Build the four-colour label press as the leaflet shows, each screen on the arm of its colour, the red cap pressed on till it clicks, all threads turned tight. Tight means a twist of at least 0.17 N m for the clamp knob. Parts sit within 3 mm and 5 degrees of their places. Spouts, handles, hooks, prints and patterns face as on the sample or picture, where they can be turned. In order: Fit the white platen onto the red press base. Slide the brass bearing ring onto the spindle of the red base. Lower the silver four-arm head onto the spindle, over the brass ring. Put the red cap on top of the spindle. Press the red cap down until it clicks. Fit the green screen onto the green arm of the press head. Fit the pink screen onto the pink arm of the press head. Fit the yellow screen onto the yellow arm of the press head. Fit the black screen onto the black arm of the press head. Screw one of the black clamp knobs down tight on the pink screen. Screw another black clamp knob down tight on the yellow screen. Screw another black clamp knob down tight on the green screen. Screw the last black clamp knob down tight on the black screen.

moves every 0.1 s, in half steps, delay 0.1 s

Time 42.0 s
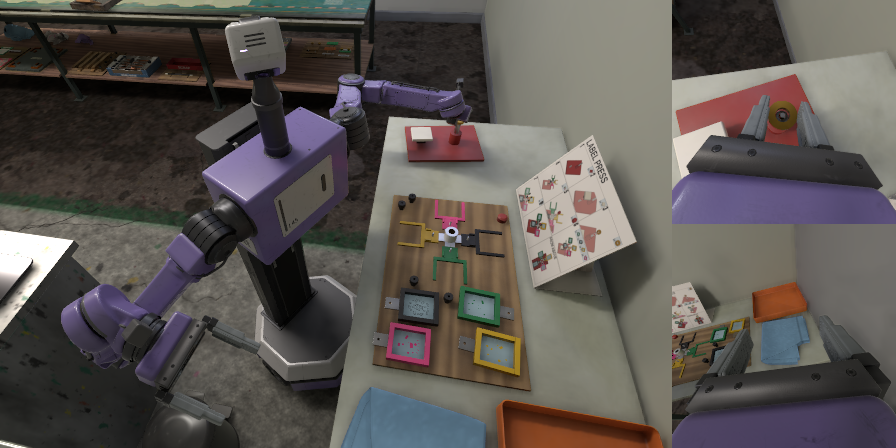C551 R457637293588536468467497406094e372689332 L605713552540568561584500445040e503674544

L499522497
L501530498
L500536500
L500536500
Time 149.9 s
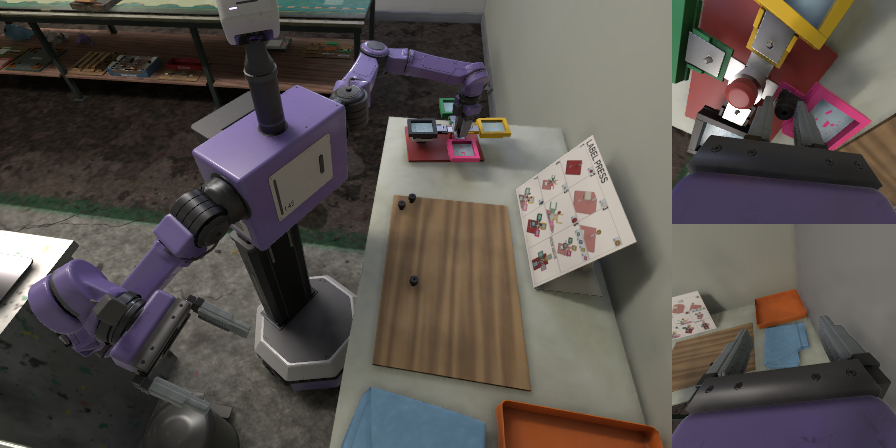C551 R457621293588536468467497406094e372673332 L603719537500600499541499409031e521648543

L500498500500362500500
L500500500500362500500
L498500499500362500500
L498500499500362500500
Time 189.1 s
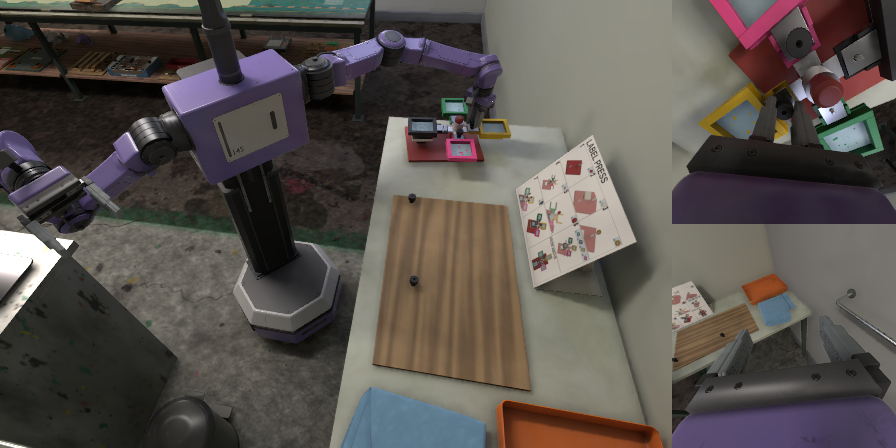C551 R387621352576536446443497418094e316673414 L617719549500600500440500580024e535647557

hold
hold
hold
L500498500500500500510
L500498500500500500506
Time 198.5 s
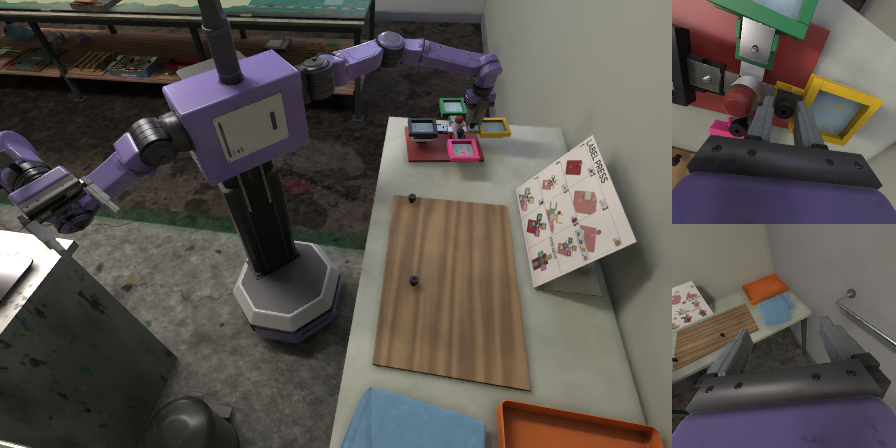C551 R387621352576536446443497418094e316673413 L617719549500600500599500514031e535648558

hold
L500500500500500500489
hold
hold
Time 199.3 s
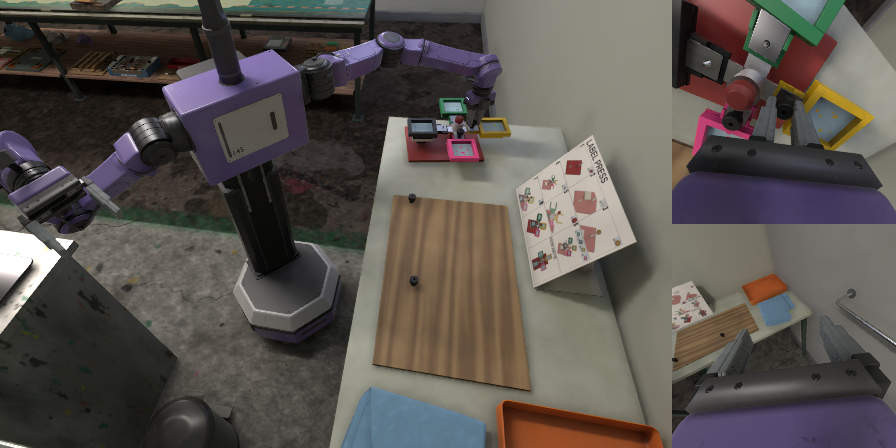C551 R387621352576536446443497418094e316673413 L617719549500600500597500523024e535648558

L502498501500624500500
L502498501500630500500
L500498500500630500500
L501498498500630500500
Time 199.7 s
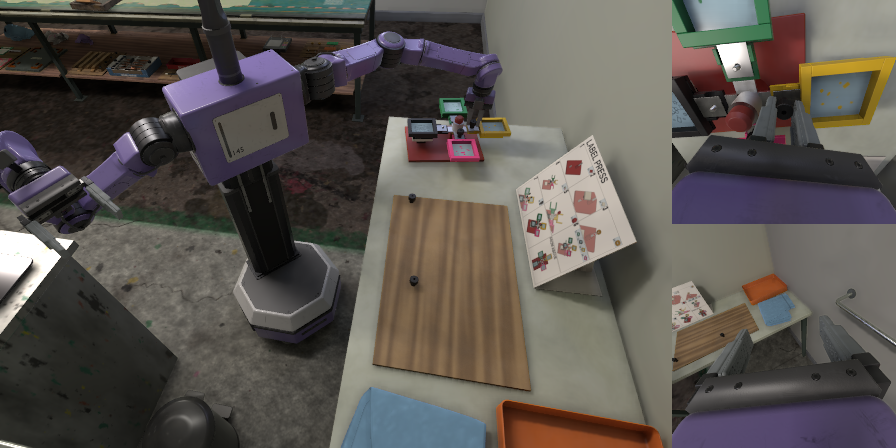C551 R387621352576536446443497418094e316673413 L617719549500600500590500457024e535648558

L501498498500630500500
L501498498500632500500
L501498498500632500500
L501498498500630500500
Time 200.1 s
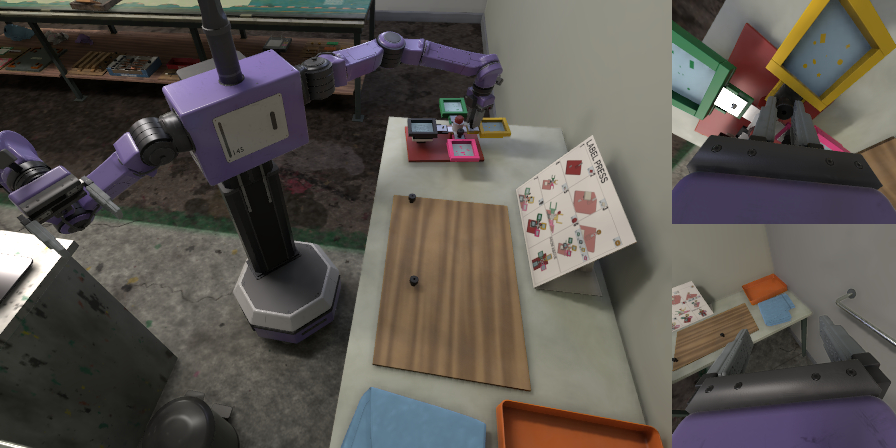C551 R387621352576536446443497418094e316673413 L617719549500600500533500406024e535648557

L501498498500630500500
L500498500500630500500
L500498500500630500500e502492501
L500498500500630500500
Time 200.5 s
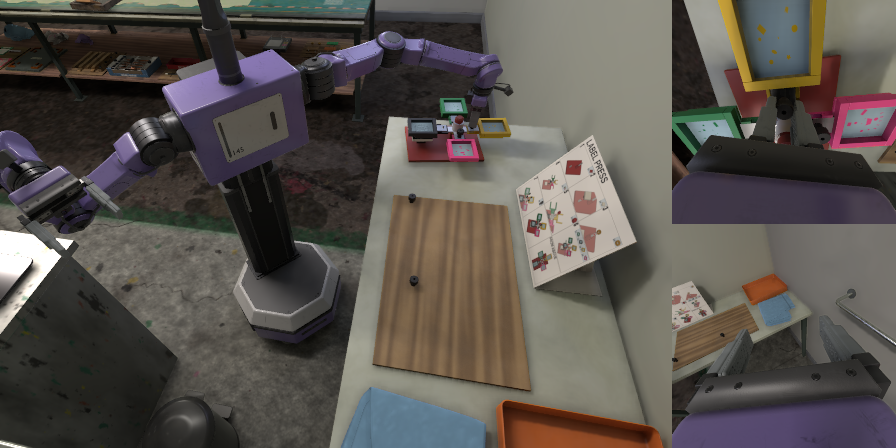C551 R387621352576536446443497418094e316673413 L617719549500600500456500410024e535648557

L500498500500630500500
L500498500500630500500
L500498500500630500500
L500498500500632500500
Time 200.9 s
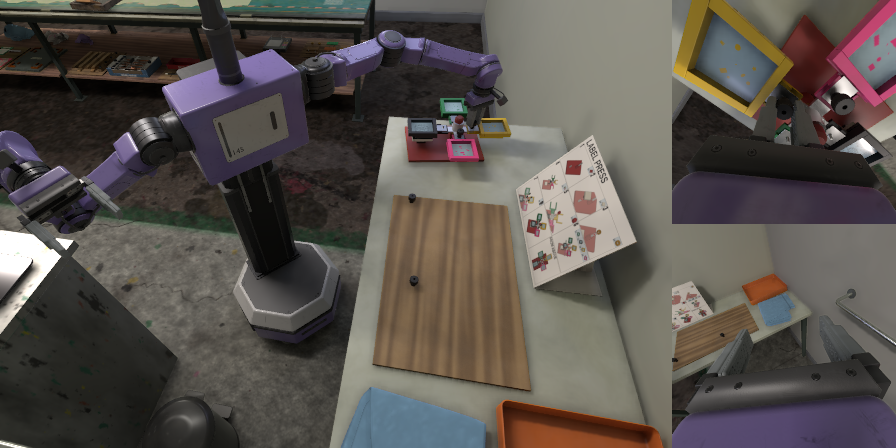C551 R387621352576536446443497418094e316673414 L617719549500600500405500468024e535647557

L500498500500632500500
L500498500500630500500
L498498499500630500500
L498498499500606500500
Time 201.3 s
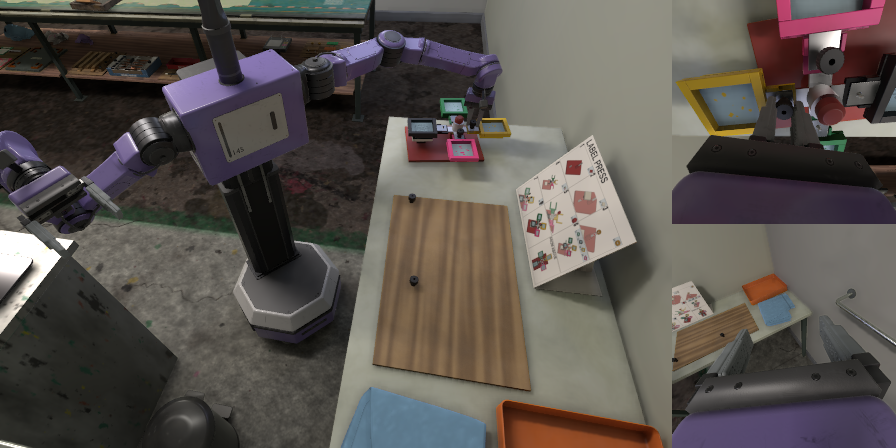C551 R387621352576536446443497418094e316673414 L617719549500600500411500546024e535647558

L498498499500566500500
hold
hold
hold
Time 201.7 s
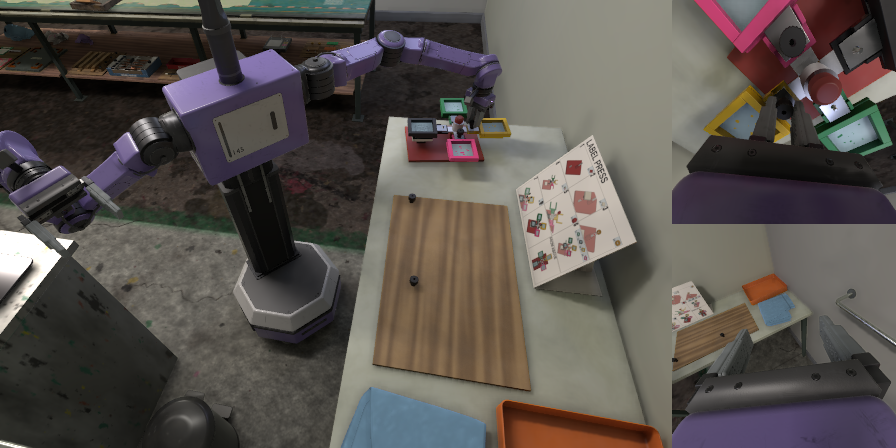C551 R387621352576536446443497418094e316673414 L617719549501600500442500582024e535647558

hold
hold
hold
L497496501
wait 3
L498496499499500502510
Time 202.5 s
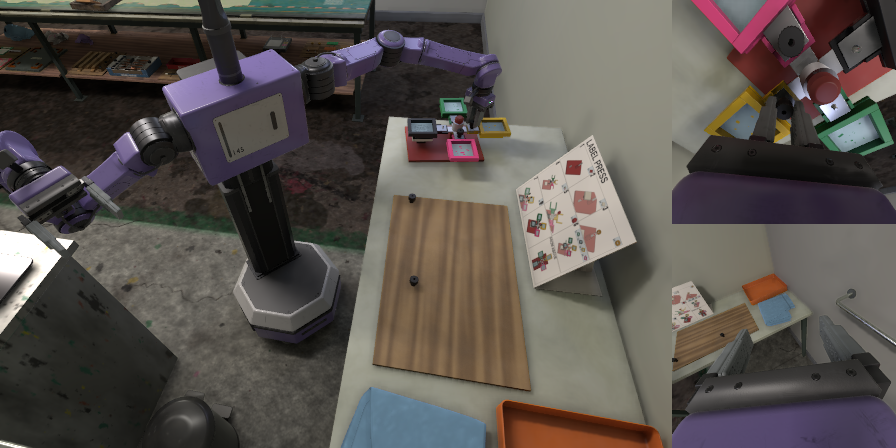C551 R387621352576536446443497418094e316673414 L617719549501600500442500582024e535647558

L498496499499500502507
hold
hold
L499502502500492500500
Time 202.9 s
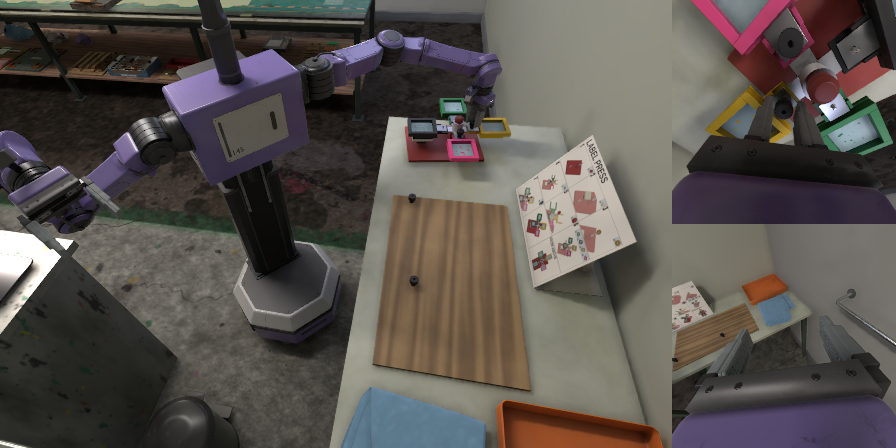C551 R387621352576536446443497418094e316673414 L617718549500600500442500582031e535647558

L500502500500456500500
L500500500500412500500
L500498500500382500500
L500498500500370500500e502496501
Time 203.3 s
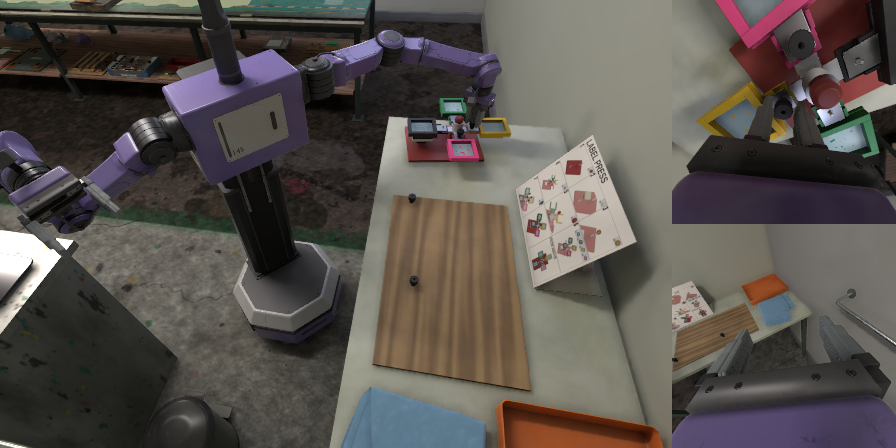C551 R387621352576536446443497418094e316673414 L617719549500600500426500567031e535647558

L500500500502370501500
L500500500502368501500
L502500501500368500500
L502500501500368500500
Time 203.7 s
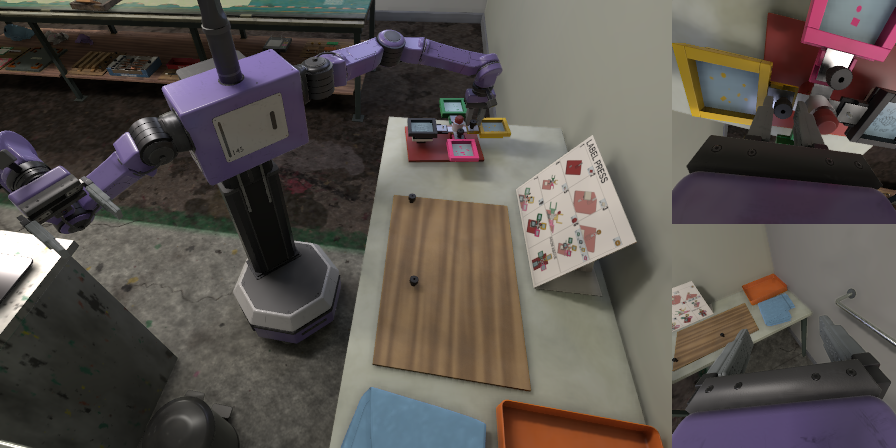C551 R387621352576536446443497418094e316673414 L617718549500600500400500494031e535647558

L499500502500368500500
L500500500500368500500
L500500500500368500500
L500500500500368500500
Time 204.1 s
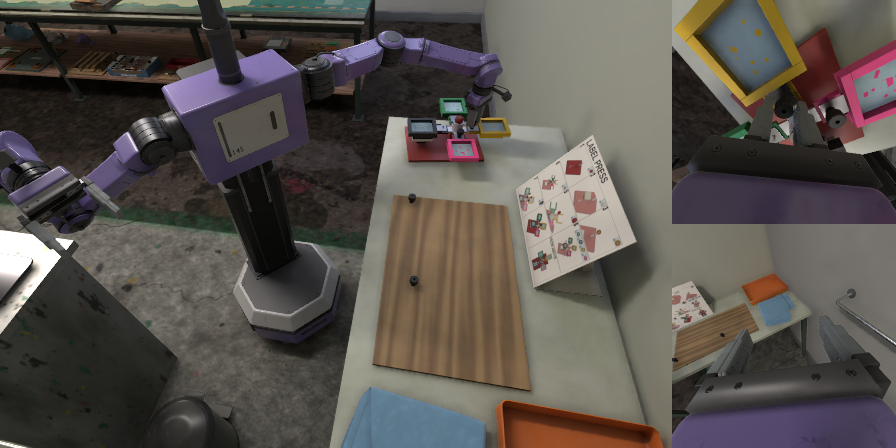C551 R387621352576536446443497418094e316673414 L617719549500600500435500424031e535647558

L500500500500370500500
L499500502500370500500
L500498500500368500500e499498502
L500498500502368501500
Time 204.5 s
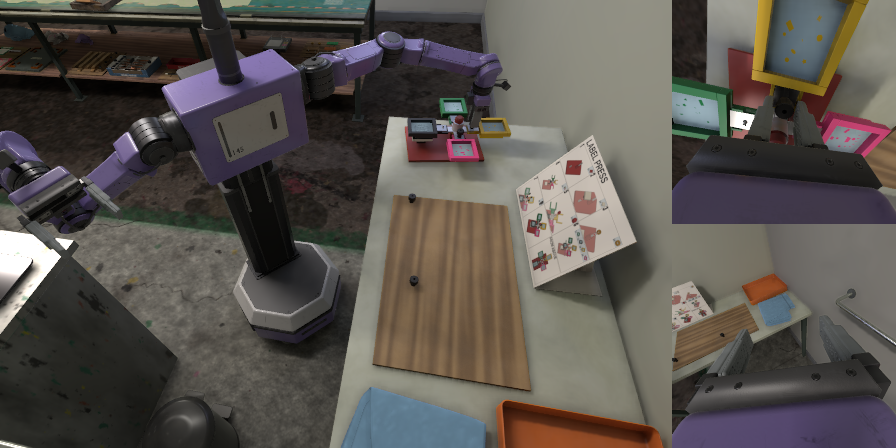C551 R387621352576536446443497418094e316673414 L617719549500600500509500400031e535648558

L500500500502368501500
L500500500500368500500
L499500502500368500500
L497500501500368500500
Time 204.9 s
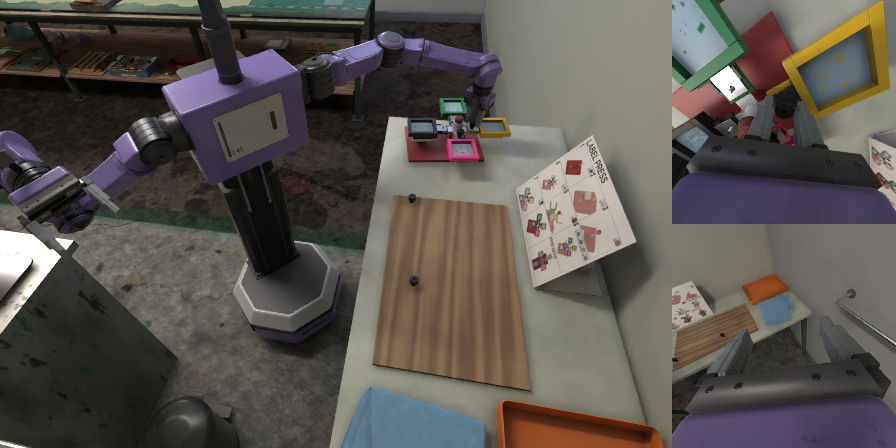C551 R387621352576536446443497418094e316673414 L617718550500600500578500437031e535648558

L497500501500370500500
L498500499500368500500
L500500500500368500500e502496501
L500500500500368500500
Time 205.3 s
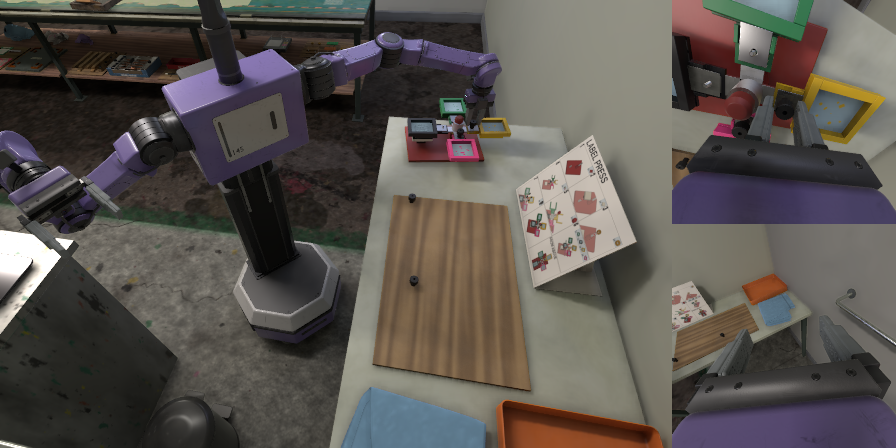C551 R387621352576536446443497418094e316673414 L617718550500600500599500512031e534649558

L500500500500368500500
L499500497500368500500
L499500497500368500500
L498500499500376500500
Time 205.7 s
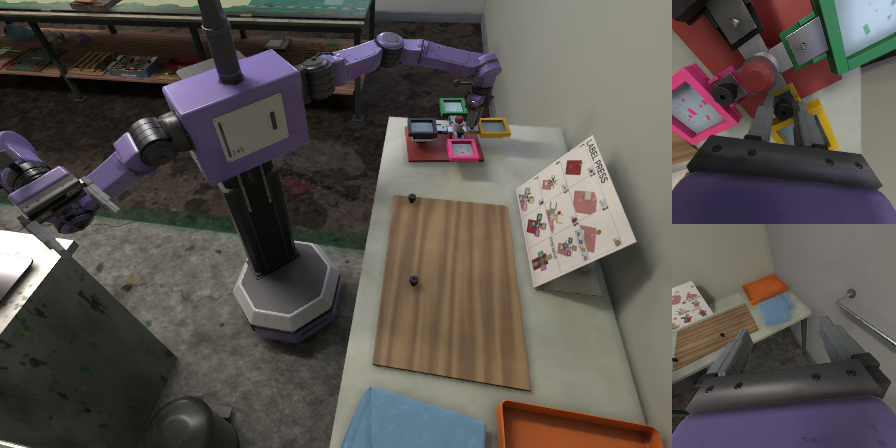C551 R387621352576536446443497418094e316673413 L617719550500600500561500580031e534649559

L500500500500414500500
L500498500500456500500
hold
L500500500500498500489
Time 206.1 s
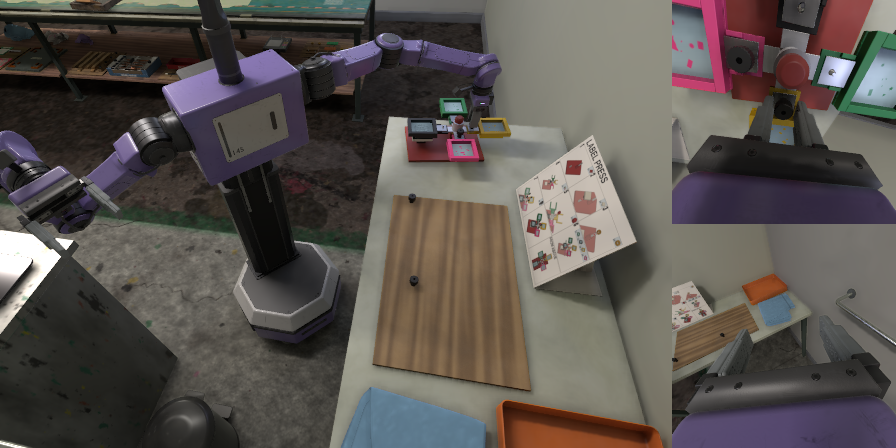C551 R387621352576536446443497418094e316673413 L617719549500600500508500600031e534649559

hold
hold
hold
L500500500500508500495
L500500500500546500500
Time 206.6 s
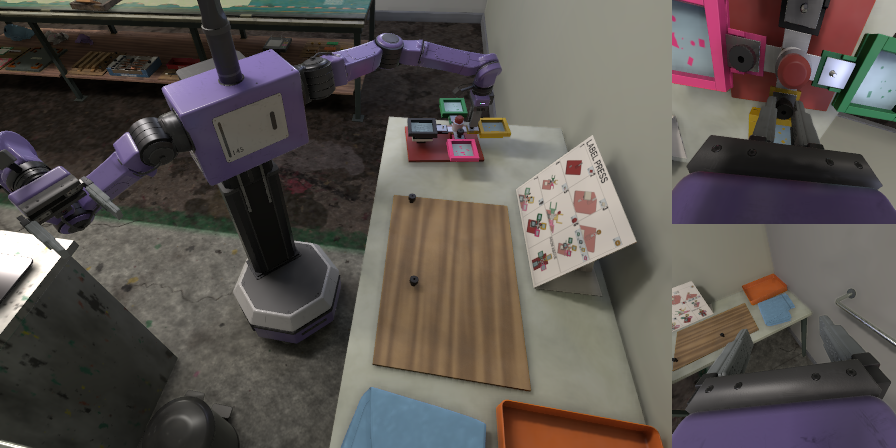C551 R387621352576536446443497418094e316673414 L617718549500600500506500600024e534649559

L499500502499590502500
L499500502499622502500
L499500502500634500500
L501500503500636500500
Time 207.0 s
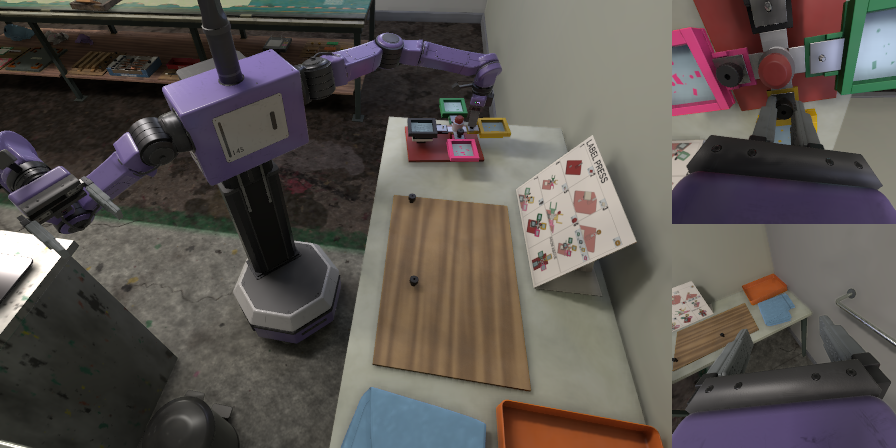C551 R387621352576536446443497418094e316673414 L617718550500600500548500588024e534649558

L501500503500638500500
L500500504500638500500
L500500504500638500500
L499500504500636500500
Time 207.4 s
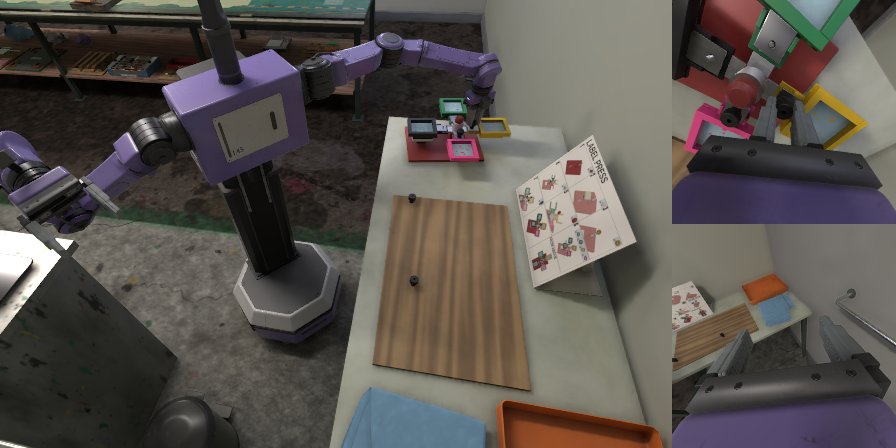C551 R387621352576536446443497418094e316673414 L617718550500600500597500524024e535649558

L499500502500636500500e503492499
L499500502500636500500
L499500502500630500500
L499500502500592500500
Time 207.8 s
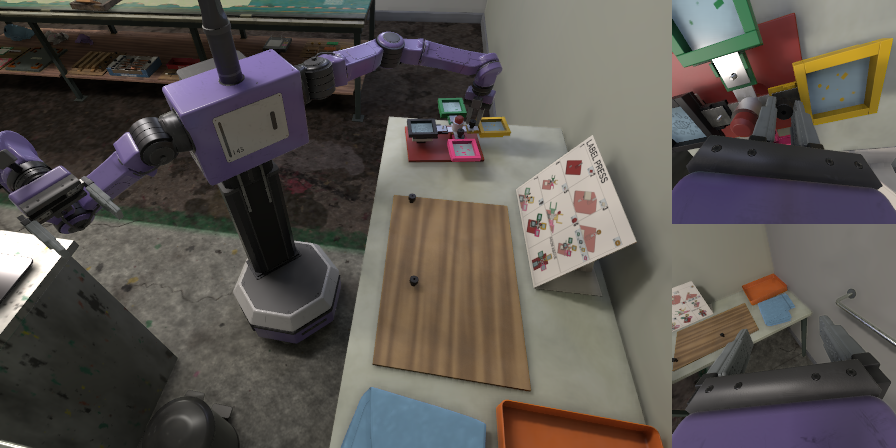C551 R387621352576536446443497418094e316673414 L617718550500600500583500445024e535648558

hold
hold
L497500501
hold
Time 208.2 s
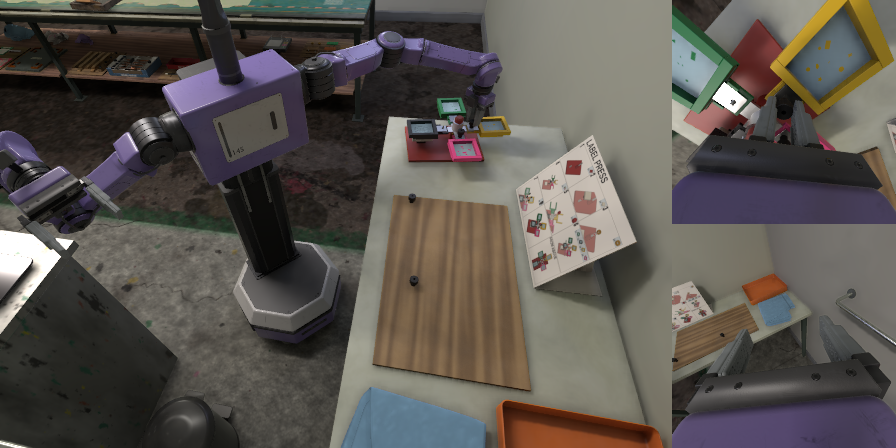C551 R387621352576536446443497418094e316673414 L617718550500600500555500416024e535648558

L497500501500508500490
L497500501500546500500
L497500501500582500500
L497500501500576500500
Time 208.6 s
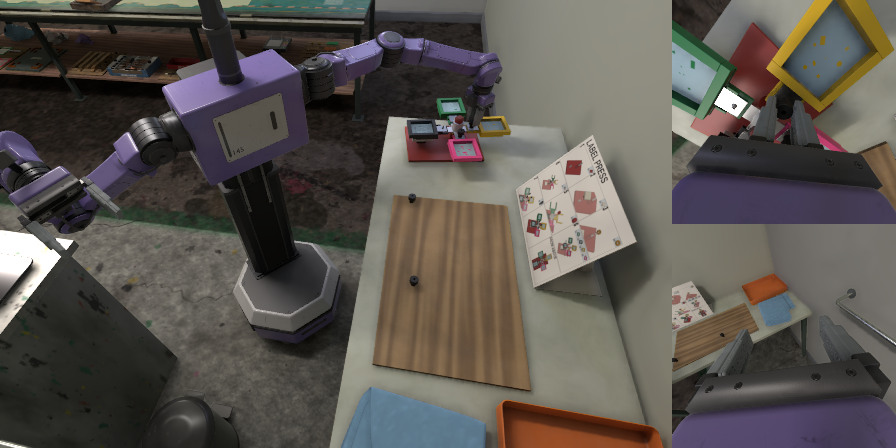C551 R387621352576536446443497418094e316673414 L617718550500600500542500409024e535648558

L497500501500544500500
hold
hold
hold
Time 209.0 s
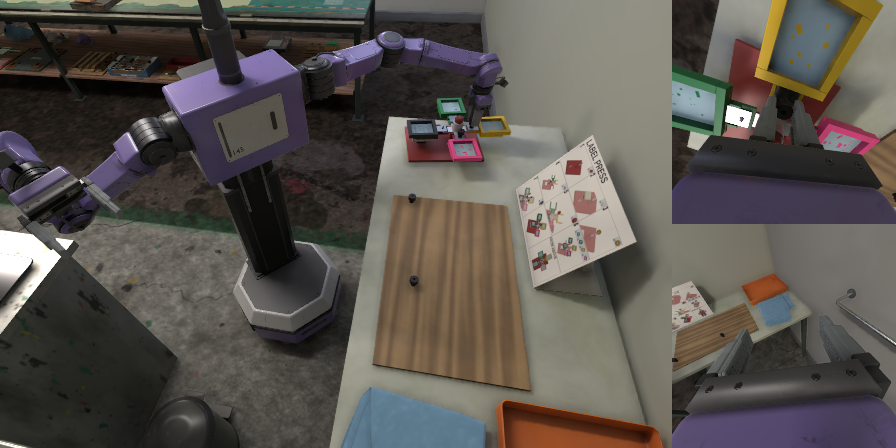C551 R387621352576536446443497418094e316673414 L617718550500600500517500401024e535648558

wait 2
L497500501500546500500
L497500501500586500500
L497500501500582500500
L497500503500546500500
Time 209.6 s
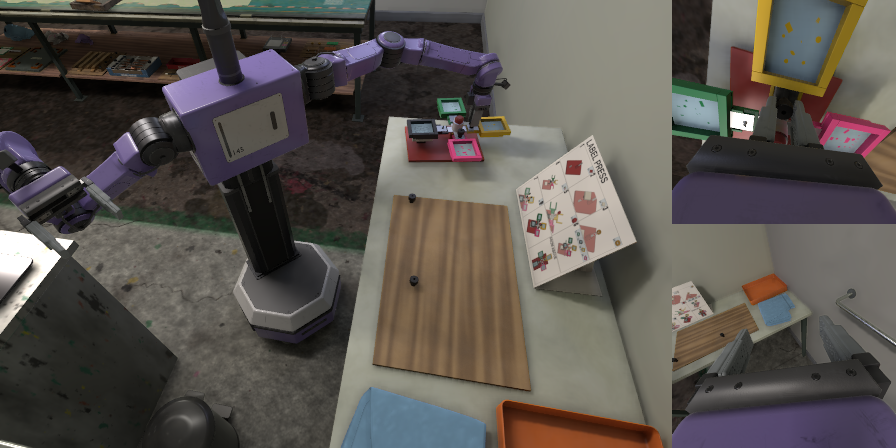C551 R387621352576536446443497418094e316673414 L617718550500600500495500400024e535648558

hold
hold
L499500508502502501500
hold
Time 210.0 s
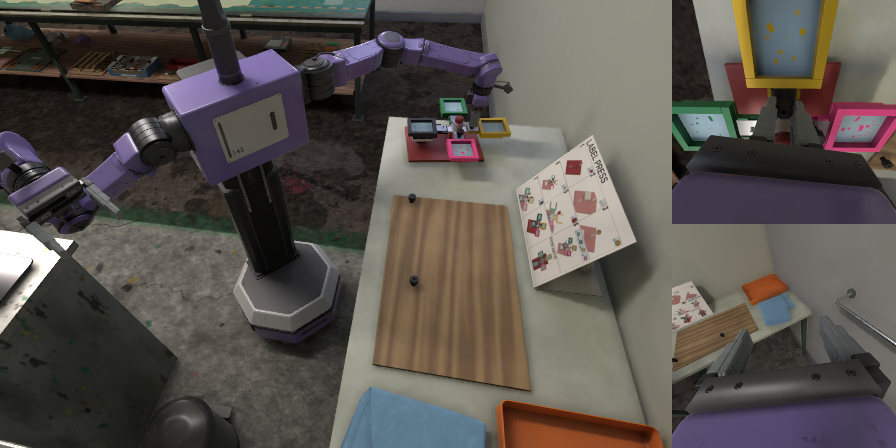C551 R387621352576536446443497418094e316673414 L617718549500600499476499403024e535648558

hold
L499500508502502501511
hold
hold
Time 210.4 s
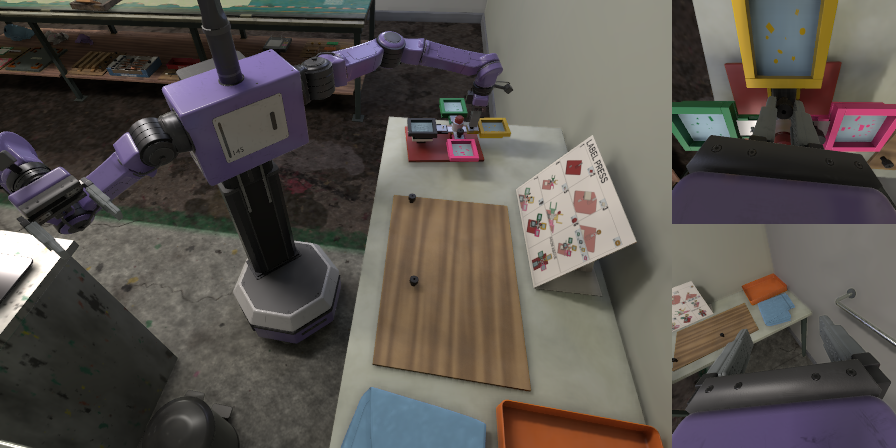C551 R387621352576536446443497418094e316673414 L617718549500600499476499403024e535648558

hold
hold
hold
hold
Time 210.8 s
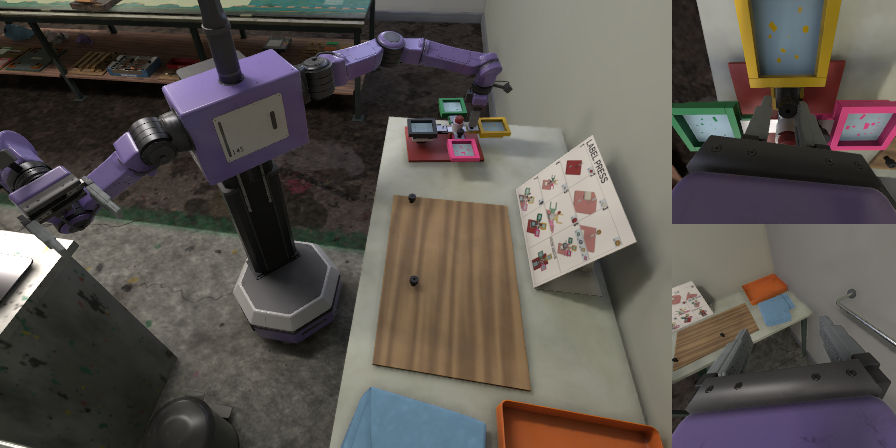C551 R387621352576536446443497418094e316673413 L617719551499600500475500403035e535648558

L501500498
hold
hold
L500500500
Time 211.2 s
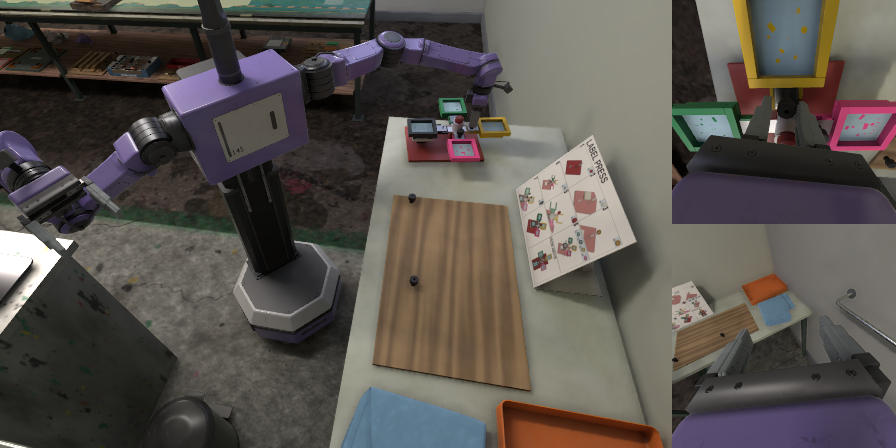C551 R387621352576536446443497418094e316673414 L617719550499600500475500403035e535648557

hold
hold
L500474500
L497450497500498500500
L479430475500492500500
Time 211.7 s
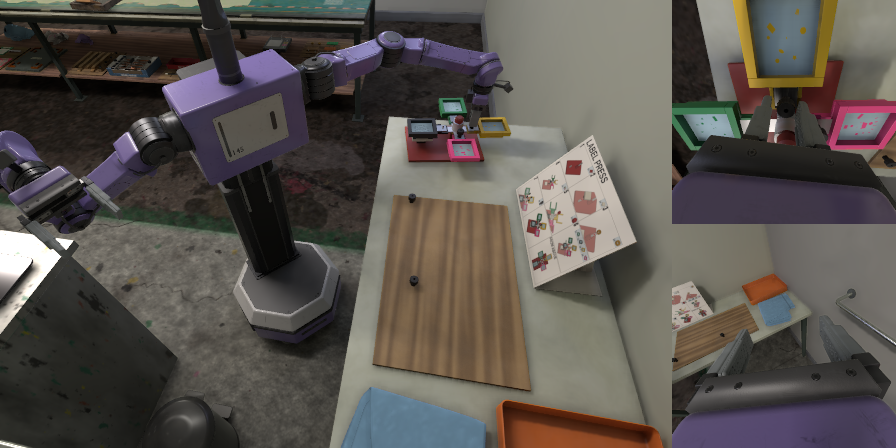C551 R387621352576536446443497418094e316673414 L617717550499600500475500403035e535648558

L458432452500482500500e466488541
L435446427501474498500
L424464412500468500500
L415482402500464500500
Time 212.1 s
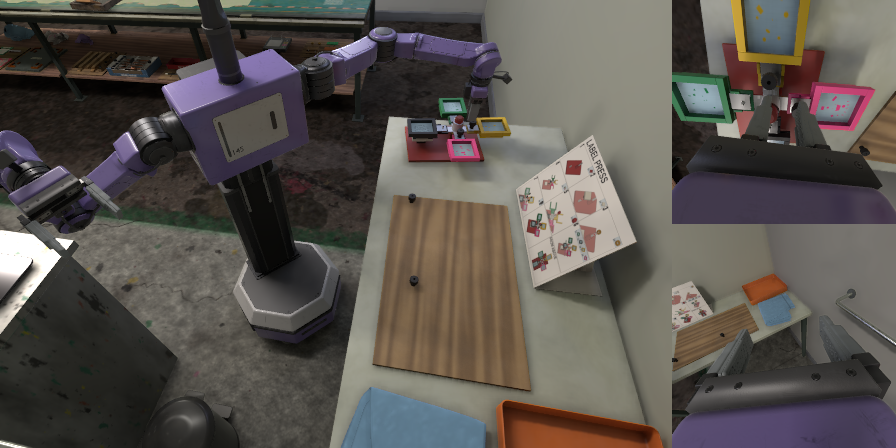C551 R387621352576536446443497418094e316673414 L610706542501600500486500401035e530646564

L414494400499464502504
L412504399499462502500
L414508400499464502500
L414514400499462502500
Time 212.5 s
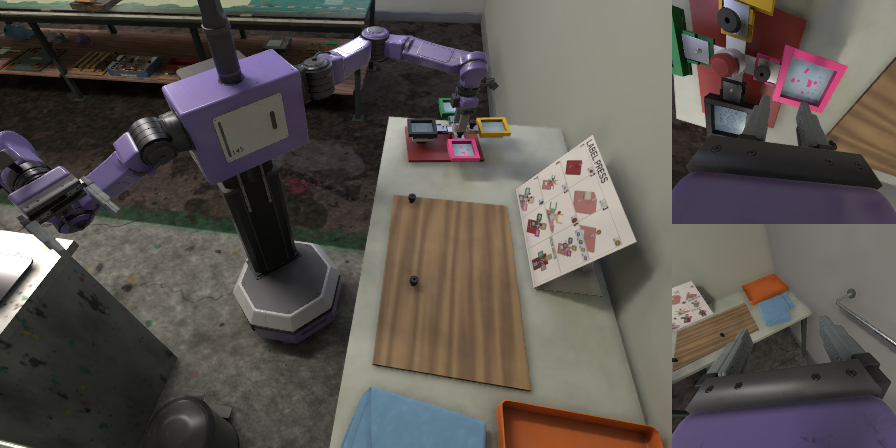C551 R387621352576536446443497418094e316673414 L595704524501600501508501400039e524647569

L412518399497464501500
L414522400497464501500
L414524400497464501500e512502490
L414528400499464502500e522502481
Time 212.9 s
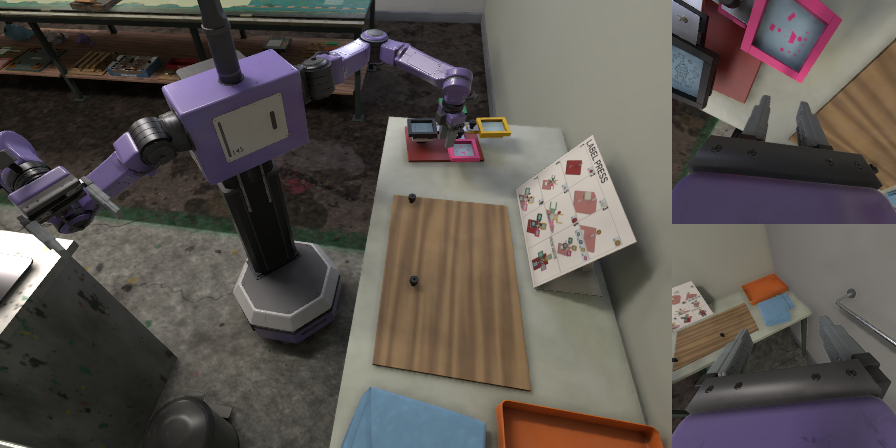C551 R387621352576536446443497418094e316673414 L580707507501600500529500404039e523650569

L413534401499464502500e529500473
L417540403499466502500
L420544406500466500500
L427548415500470500500
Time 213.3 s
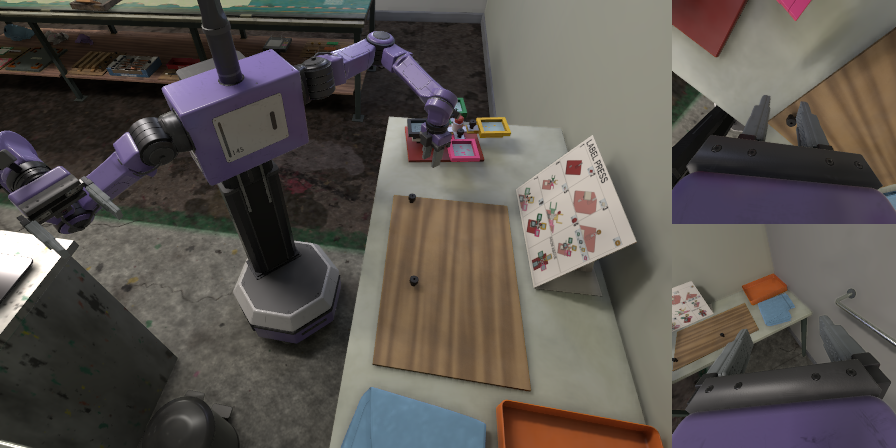C551 R387621352576536446443497418094e316673413 L566713490501600501549500413039e528650566

L434550426500472500500
L448554440497478501500
L458556452497482501500
L473554469
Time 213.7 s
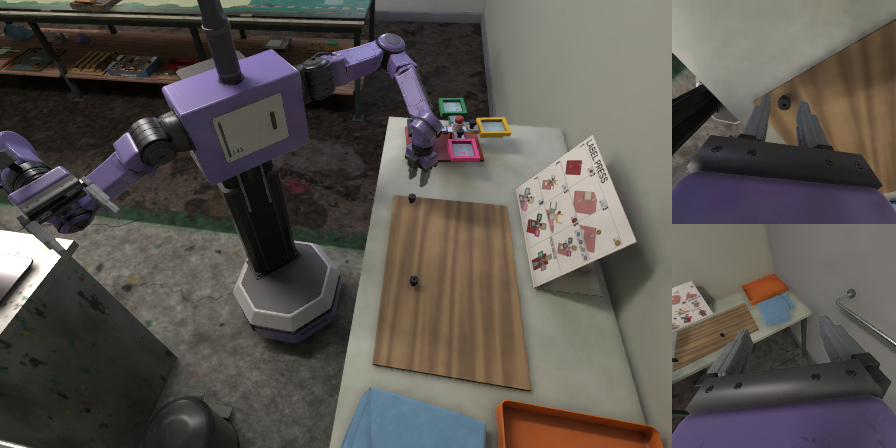C551 R387621352576536446443497418094e316673414 L555722477501600501563500422039e535649557

L483546483500494500500
L492530493
L497514497
hold
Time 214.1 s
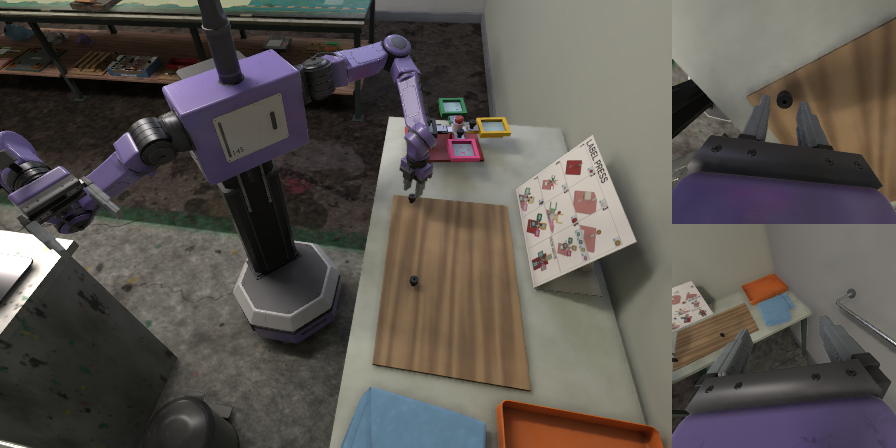C551 R387621352576536446443497418094e316673414 L552730474501600501566500425039e539649552

hold
L500524500497500501500
L501546498497498503500
L500550500
L500534500
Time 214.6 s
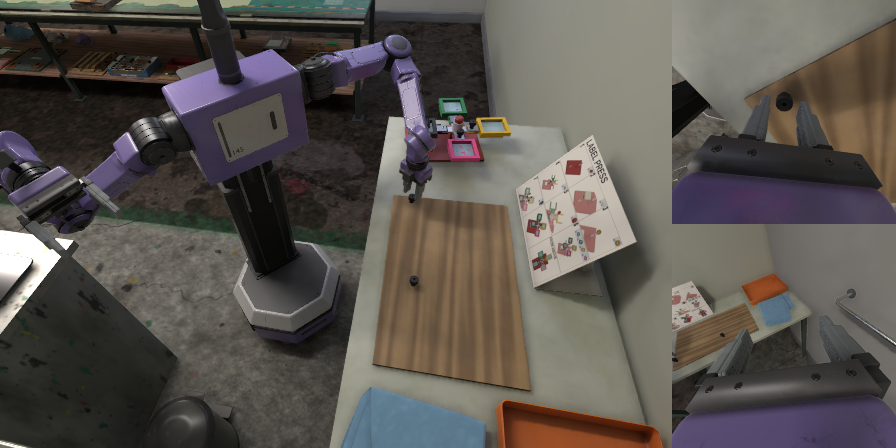C551 R387621352576536446443497418094e316673414 L552733474500600500566500425039e539648551

hold
hold
hold
L500500500500500500461
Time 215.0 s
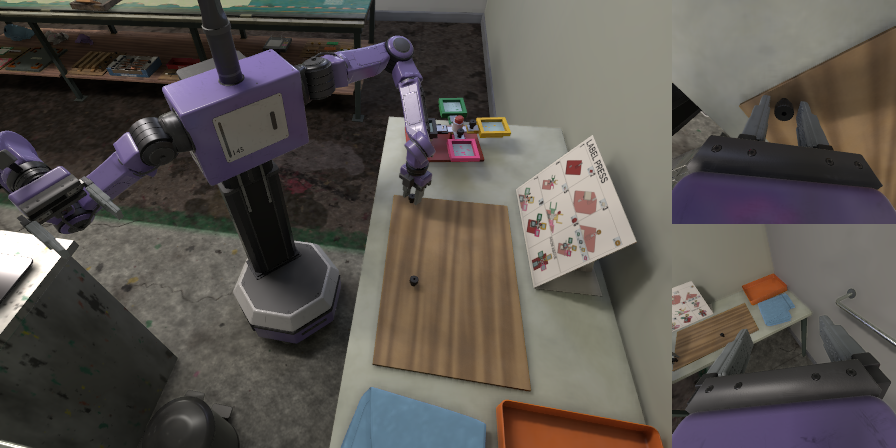C551 R387621352576536446443497418094e316673414 L552738474499600499566500425039e540648550

L501500498
hold
hold
hold
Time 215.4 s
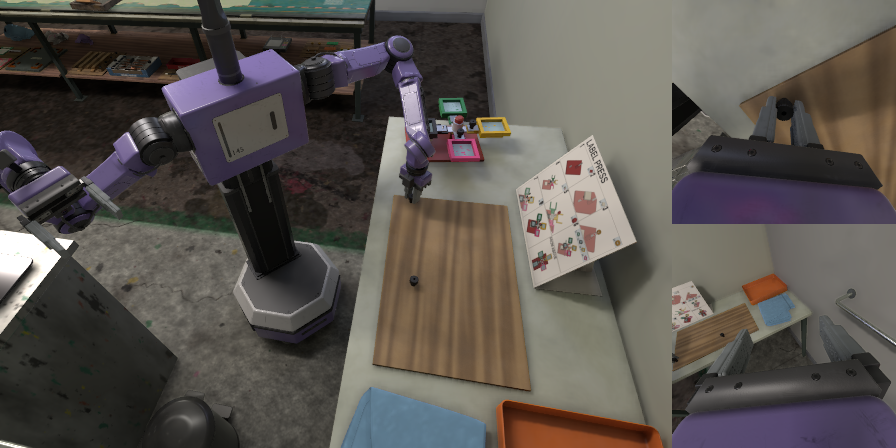C551 R387621352576536446443497418094e316673414 L552738474499600499566500425024e540648550

hold
L501474503
L502446505
L510412514500496500500
L516398527500490500500
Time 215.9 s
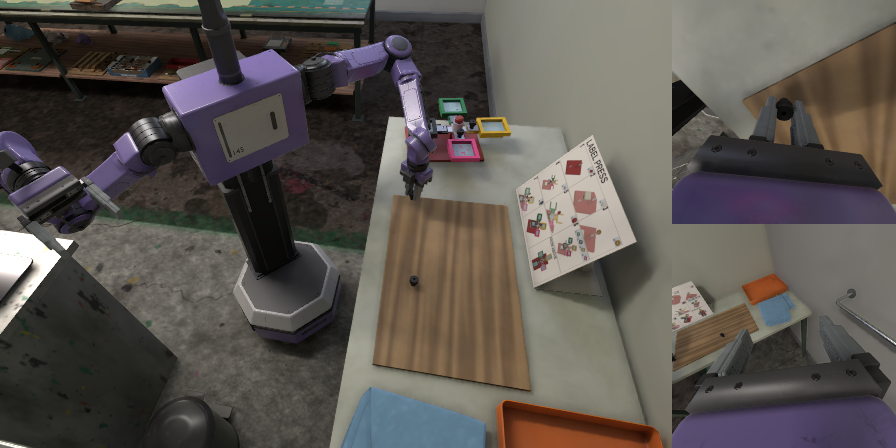C551 R387621352576536446443497418094e316673414 L552732474499600499566500425024e539649552

L525392548500482500500
L536396564502476501500
L547408581502470501500
L554420590502468501500e449504551
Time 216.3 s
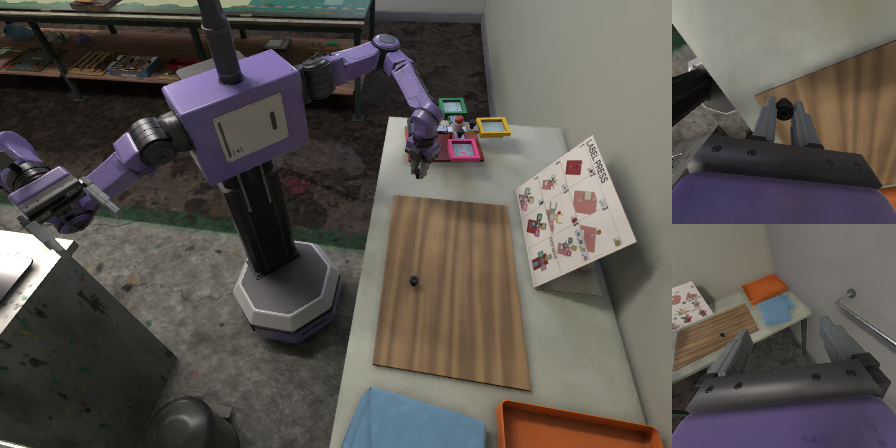C551 R387621352576536446443497418094e316673414 L557713482500600499574499433024e532651561

L559434601502464501500
L561444606502462501500
L563456611502460501500
L566464614503458499500
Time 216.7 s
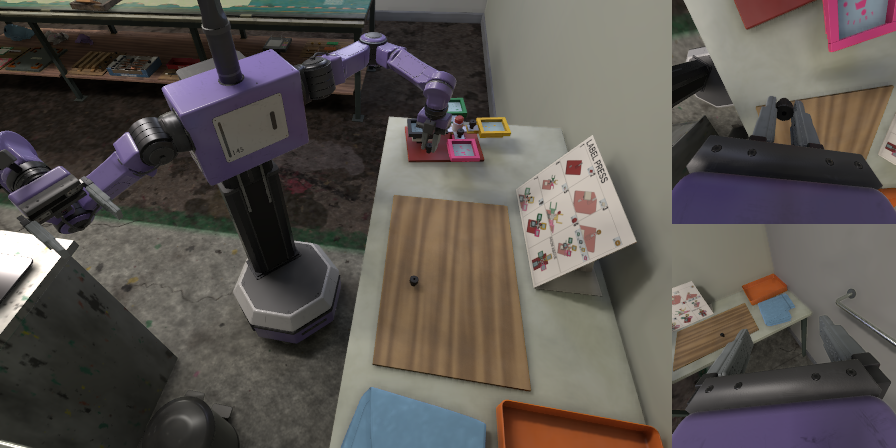C551 R387621352576536446443497418094e316673414 L567702500500600499587500450024e523652570

L568474615503458499500
L569480618503458499500
L569488618502458501500
L569494618502458501500
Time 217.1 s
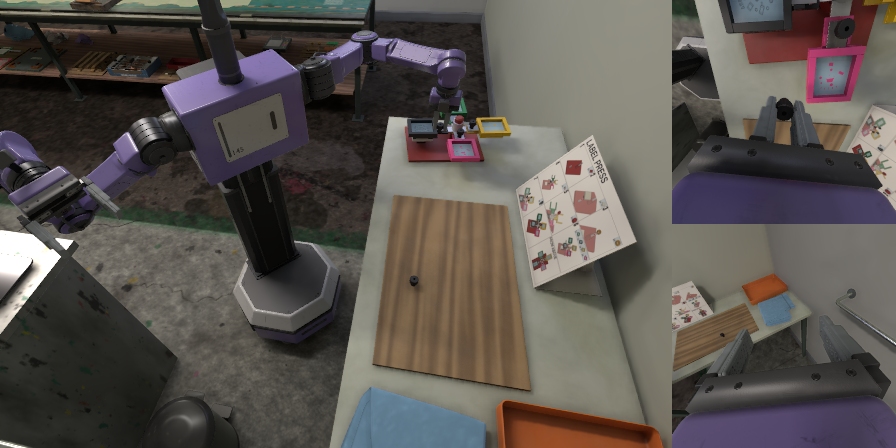C551 R387621352576536446443497418094e316673414 L579697520500600499596500473024e516652574

L568504617502456501500
L568512617503456499500
L568522617501458498500e505496498
L567530612501460498500
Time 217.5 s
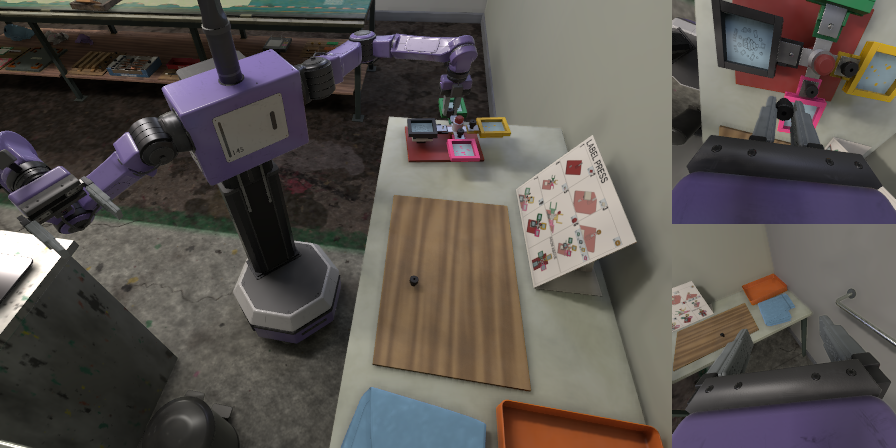C551 R387621352576536446443497418094e316673414 L590698540499600499600501499024e515652575

L562538604503462499500
L553546592503466499500
L543554574503474499500
L532558557501480498500
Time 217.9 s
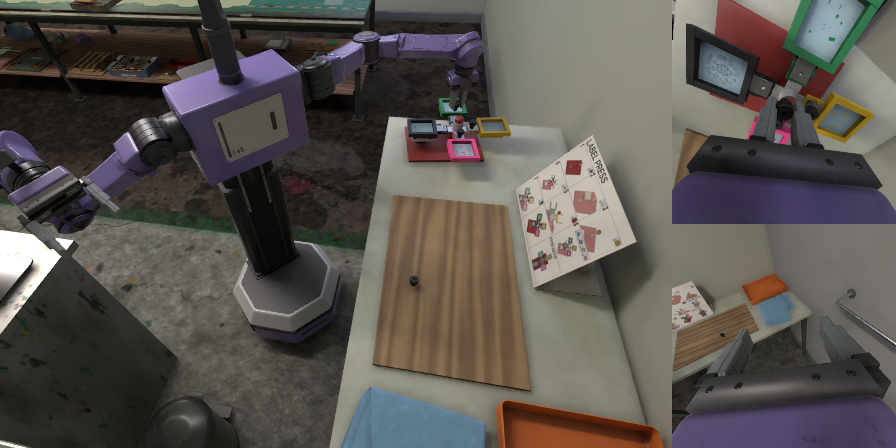C551 R387621352576536446443497418094e316673413 L600704557499600499598501521024e518652573

L521556536501488498500
L512550519501492498500
L505534508
L503516503
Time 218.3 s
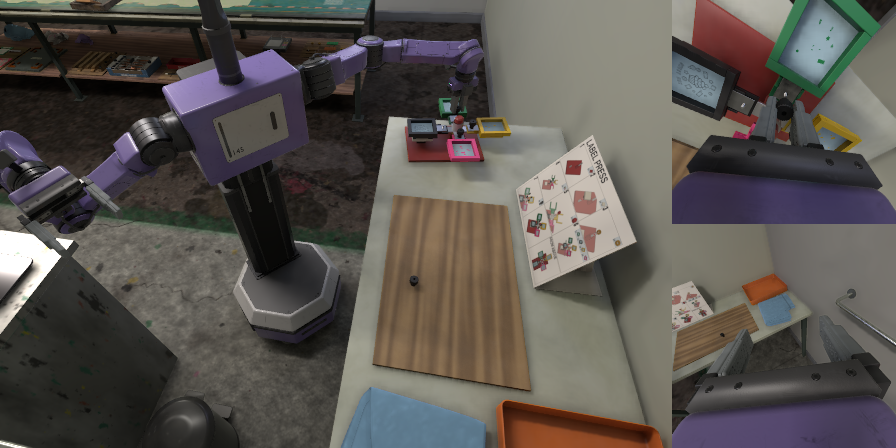C551 R387621352576536446443497418094e316673413 L604714564500600500596500528024e520655571

hold
hold
hold
L500504500
L501508498
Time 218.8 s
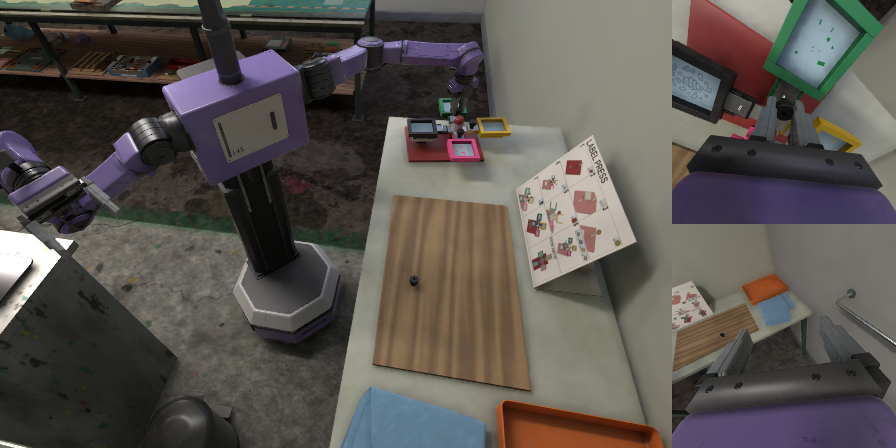C551 R387621352576536446443497418094e316673413 L604715564500600500596500529024e520656571

L501512498
L500512500
L500512500
L500510500
